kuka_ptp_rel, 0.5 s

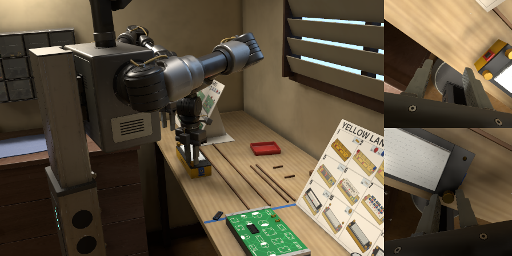R joints 98 -10 -116 121 -62 -6 14, 320 3 839, 0 0 -100, 39 -92 0, 24. L joints 103 47 -118 137 -71 -7 8, 369 303 881, 0 0 -100, 21 -98 0, 47. Torso joints 711. Base. Camera -287 -1177 1415, 44 84 -32, 88 -48 -6

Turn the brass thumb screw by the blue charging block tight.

R: PTP_REL {A1 2.36, A2 -1.53, A3 -3.10, A4 0.24, A5 4.11, A6 -0.11, A7 -61.04}
L: PTP_REL {A1 -0.43, A2 -0.03, A3 -0.12, A4 -0.17, A5 0.15, A6 -0.47, A7 -0.16}
SET_torso({t1 2.8})
